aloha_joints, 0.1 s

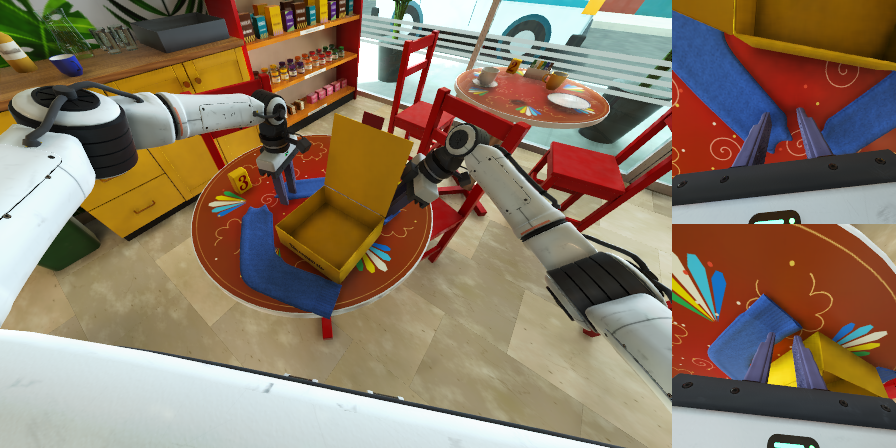R joints 58 15 -46 62 72 -86 -59, 578 -46 784, -1 50 -87, -100 0 0, 29. L joints 91 24 -111 52 -76 74 -74, 608 237 771, 0 0 -100, -98 19 0, 42. Torso joints 290. Base. Head 9 52. Camera 145 13 1252, 61 10 -78, 16 -99 0
[1.580, 0.417, -1.942, 0.916, -1.332, 1.288, -1.294, 0.33, 1.012, 0.270, -0.806, 1.081, 1.260, -1.494, -1.027, 0.22, 0.290, 0.000, 0.000, 0.000, 0.165, 0.900]

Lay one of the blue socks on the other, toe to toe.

[1.564, 0.412, -1.943, 0.906, -1.337, 1.275, -1.297, 0.33, 0.997, 0.250, -0.820, 1.073, 1.239, -1.465, -1.029, 0.22, 0.290, 0.000, 0.000, 0.000, 0.163, 0.900]
